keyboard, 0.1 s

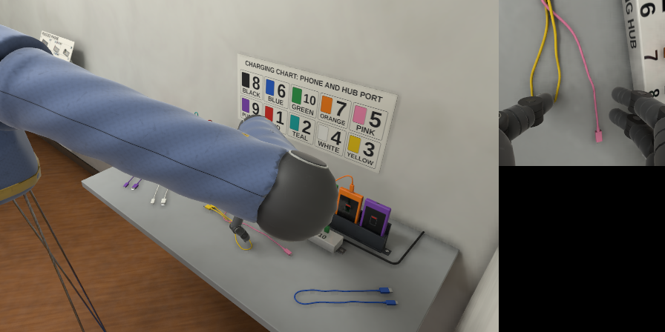R 35 760 830, 20 98 10, 85 -22 48, 72, tips 0 -48 177, 15 47 178, -15 47 178. Base. Camera 1661, 0 54 84, 100 -1 0

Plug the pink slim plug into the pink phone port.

> f4 w1 x1
